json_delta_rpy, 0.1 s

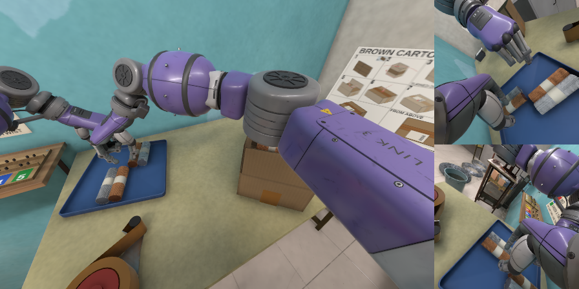R 534 186 119, 7 -3 -100, -17 98 -4, 14, tips 15 26 124, 15 68 125, 6 43 75, -10 40 66. L 632 269 105, 21 4 -98, -9 100 2, 15, tips 15 -26 124, 15 -67 125, 7 -43 75, -10 -40 66. Base. Camera 192 -16 394, 78 -15 -60, -19 -98 0

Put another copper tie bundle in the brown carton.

{"right": {"position": {"x": 0.8, "y": 12.0, "z": -4.4}, "rotation": {"roll": 0.2, "pitch": 0.6, "yaw": -0.6}}, "left": {"position": {"x": 10.2, "y": -7.5, "z": -1.1}, "rotation": {"roll": -0.2, "pitch": -0.6, "yaw": -1.1}}}
